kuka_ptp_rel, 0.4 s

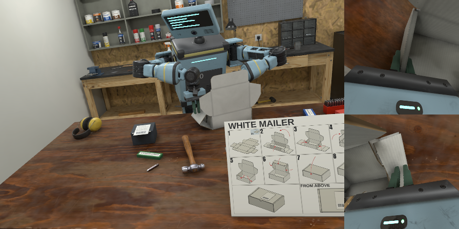R joints 124 35 -106 98 -79 81 -123, 503 -170 95, -2 0 -100, 5 -100 0, 10. L joints 109 32 -104 120 -131 81 -81, 487 113 26, 52 3 -85, 8 -100 1, 9. Torso joints 452. Base. Camera 1824 -467 633, -92 11 -37, 18 97 -15

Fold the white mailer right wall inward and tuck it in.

R: PTP_REL {A1 -0.45, A2 -4.99, A3 1.14, A4 -1.54, A5 0.26, A6 0.30, A7 3.51}
R: GRIP(56.7)
L: GRIP(7.0)
